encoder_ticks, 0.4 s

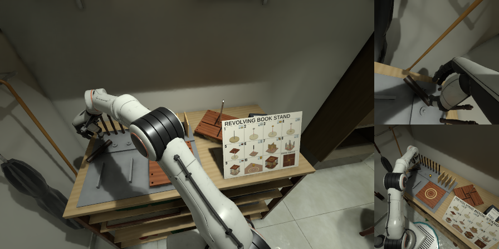R joints -35 44 64 10 42 -57, 686 507 955, 13 -4 -99, 42 91 1, 46, tips 21 33 176, 34 100 178, 9 100 178, -14 57 94, -30 55 84. Torso joints 495. Base. Camera 24 142 1567, 72 -14 -67, -19 -98 0
1651,2552,2780,2166,2530,1399,46,21,33,176,34,100,178,9,100,178,-14,57,94,-30,55,84,495,0,0,2048

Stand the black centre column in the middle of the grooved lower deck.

1614,2555,2838,2154,2458,1595,46,21,33,176,34,99,178,9,100,178,-14,57,94,-30,55,84,495,0,0,2048
